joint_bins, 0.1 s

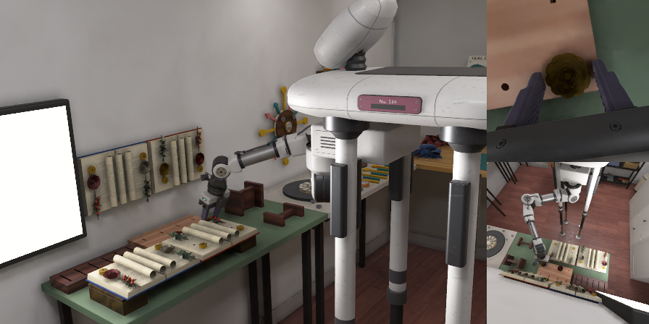R joints 59 98 -106 97 83 -58 -139, 832 -115 50, 35 0 -94, 0 -100 0, 54. Torso joints 549. Base. Camera -456 1153 723, 64 -73 -25, -76 -65 -5

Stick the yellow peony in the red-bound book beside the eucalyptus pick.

128 128 128 128 128 127 128 117 128 128 128 128
